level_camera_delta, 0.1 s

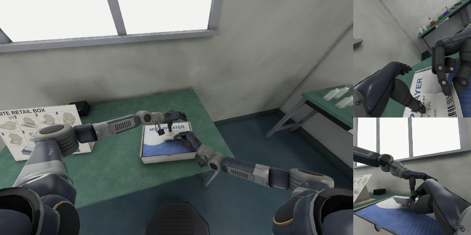R -3 570 352, -86 43 27, -10 -67 74, 0, tips 16 43 124, 17 54 125, 7 45 65, -10 42 58, -21 42 52. L 7 571 452, 31 93 18, -81 36 -47, 96, tips 16 12 123, 21 -106 124, 4 -107 125, -13 -107 122, -28 -104 102. Base. Head 0 48. Camera 1453, 0 74 67, 100 0 0

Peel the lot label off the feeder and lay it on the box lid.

R500500501t500504498i501494498m500500500r500500500l500500500 L500507499501500498500t498499500i500500500m500501501r500500500l500500500 B500500500
